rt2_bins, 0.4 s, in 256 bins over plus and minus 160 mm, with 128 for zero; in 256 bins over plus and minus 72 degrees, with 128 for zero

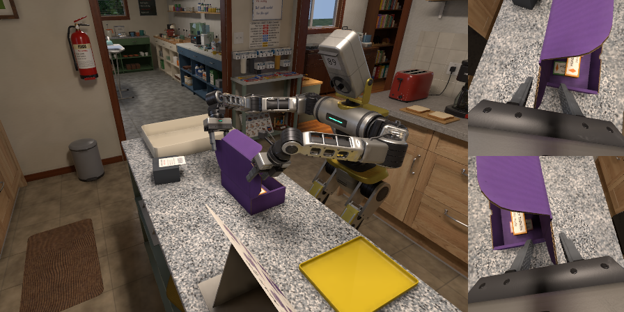R 602 -132 1012, 15 55 -82, 98 4 21, 52. L 592 133 1013, 19 -54 -82, -98 -4 -21, 52. Base. Camera 1037 826 1529, -41 -78 -47, -89 46 -1

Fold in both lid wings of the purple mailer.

0 120 128 126 128 128 128 247 120 127 126 128 128 128 247 128 128 128
